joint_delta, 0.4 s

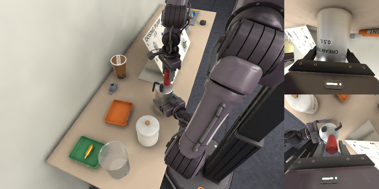R joints 103 2 -117 113 -60 3 -37, 316 26 254, -1 0 -100, 82 -57 0, 48. L joints 8 37 -99 89 60 0 36, 325 44 96, 83 -50 -27, 52 86 0, 89. Torso joints 945. Base. Camera 105 589 853, 34 -53 -78, -87 -50 -4

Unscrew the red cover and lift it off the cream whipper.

R452522540495445468985500 L500499500499500500501490 B500500500
